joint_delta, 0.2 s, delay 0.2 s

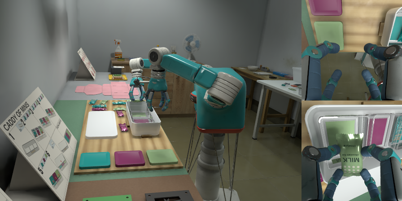R joints 100 27 -68 75 109 -77 8, 481 60 895, -11 39 -92, 50 82 29, 50, tips 0 -33 123, 28 0 123, 0 30 123, -31 0 123. L joints 110 110 -79 117 -63 104 6, 333 442 989, 0 0 -100, 89 -46 0, 57, tips 0 35 123, 35 0 123, 0 -35 123, -35 0 123. Torso joints 283. Base. Camera 252 1431 1323, 10 -95 -30, -99 -12 5

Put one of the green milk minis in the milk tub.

R481481486520482542521485t500505499i489502496m500489496r511502497 L499500499501499498500501t500500500i501500500m500500500r500500500 T501 B500500500
